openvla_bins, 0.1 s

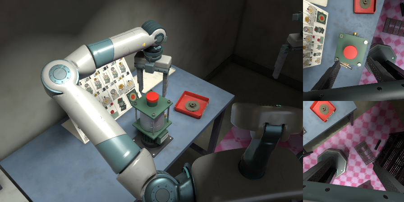R 548 -108 1080, 0 72 70, 99 -10 10, 128. L 4 -42 1113, 0 72 70, 95 22 -22, 86. Base. Camera 1088, 0 -72 -69

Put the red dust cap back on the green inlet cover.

128 128 128 128 128 128 255 129 132 116 128 128 128 199 128 128 128
